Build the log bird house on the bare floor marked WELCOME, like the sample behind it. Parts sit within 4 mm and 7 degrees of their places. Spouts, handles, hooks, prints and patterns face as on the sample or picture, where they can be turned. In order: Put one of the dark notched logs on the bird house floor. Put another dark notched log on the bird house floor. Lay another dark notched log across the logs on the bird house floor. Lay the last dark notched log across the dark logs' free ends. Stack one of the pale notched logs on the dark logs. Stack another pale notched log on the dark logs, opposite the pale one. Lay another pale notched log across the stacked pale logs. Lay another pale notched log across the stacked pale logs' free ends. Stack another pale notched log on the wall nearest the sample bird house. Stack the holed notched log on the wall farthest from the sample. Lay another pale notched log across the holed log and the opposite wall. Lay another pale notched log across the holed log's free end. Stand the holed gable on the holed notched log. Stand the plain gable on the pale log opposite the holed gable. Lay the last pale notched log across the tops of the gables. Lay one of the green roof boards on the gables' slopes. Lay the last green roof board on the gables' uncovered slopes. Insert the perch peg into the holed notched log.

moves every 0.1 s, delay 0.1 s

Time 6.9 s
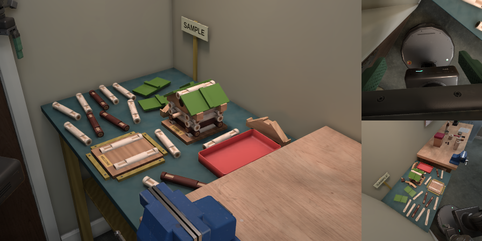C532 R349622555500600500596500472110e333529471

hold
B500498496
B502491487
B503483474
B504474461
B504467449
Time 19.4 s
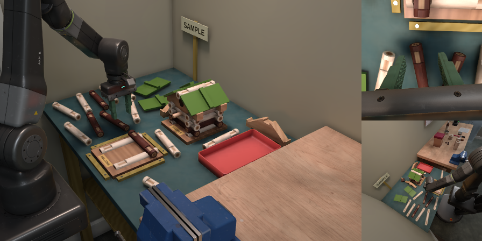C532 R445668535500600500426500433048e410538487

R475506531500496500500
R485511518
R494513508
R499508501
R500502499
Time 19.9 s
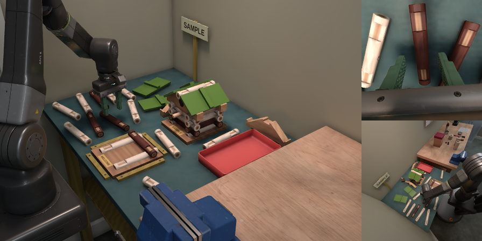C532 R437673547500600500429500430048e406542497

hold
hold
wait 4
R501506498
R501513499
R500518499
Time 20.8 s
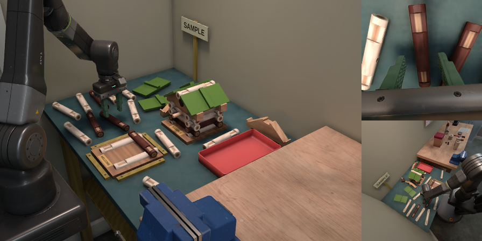C532 R437676547500600500429500430048e407544499

R500519499
R500517499
R500512499
R500505499
R500501499
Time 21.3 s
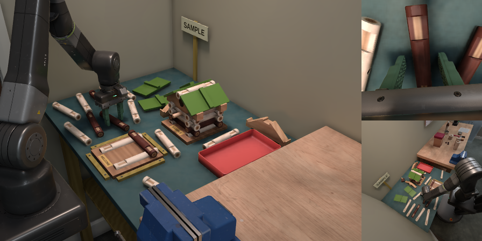C532 R437684547500600500429500430048e409547505

hold
R500499499501500500460
R500499499501500500460
R500499499500500500460
hold
hold
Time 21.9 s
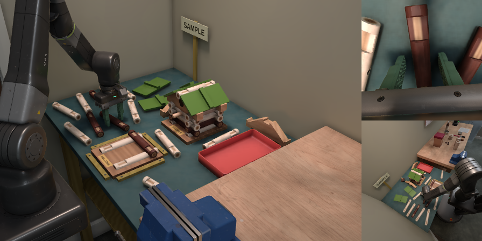C532 R437684547500600500429500430048e409547505

R499500499500500500473
hold
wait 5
R500492499
R500483498
R501471494
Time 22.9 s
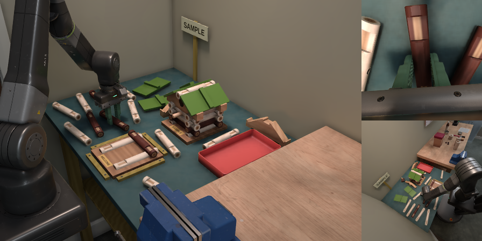C532 R437683547500600500429500430024e409547504

R503465487500501500500
R505469473500502500500
R507478459500503500500
R509489451500504500500
R510499448500505500500
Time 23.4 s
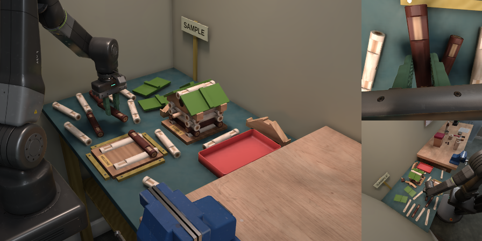C532 R439668536500600501427500432024e406538487

R510503448499505500500
R510503448499505500500
R509502448500505500500
R509503449500504500500
R508505455499504500500
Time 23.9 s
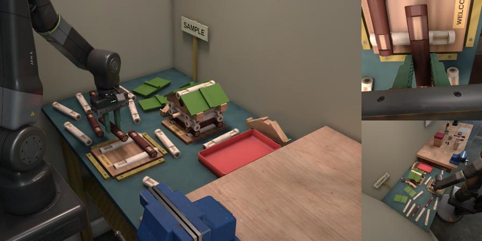C532 R443669507499600501421500439024e406533472

R507508463499503500500
R505512478500502499500
R502513491
R500508498
hold
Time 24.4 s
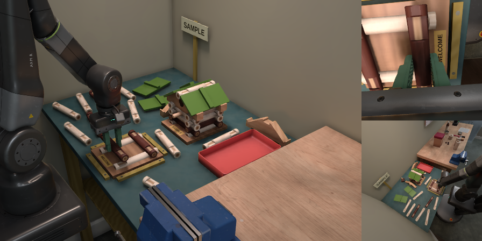C532 R446674491500600501418500443024e410533469

hold
hold
R500500500
R500503499
R500507499
R500509500
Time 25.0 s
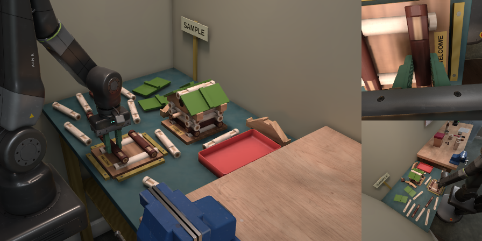C532 R446675491500600501418500443024e410533470

R500510500499500500500
R499509500
R499507500
R500505499500500500522
hold
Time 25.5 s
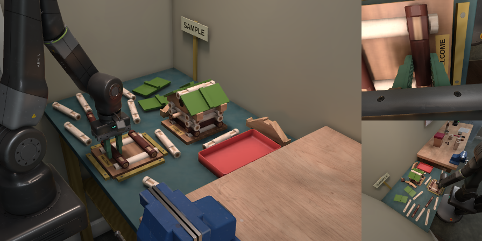C532 R446680491500600500418500443024e415535476

hold
hold
hold
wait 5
R499500501
hold
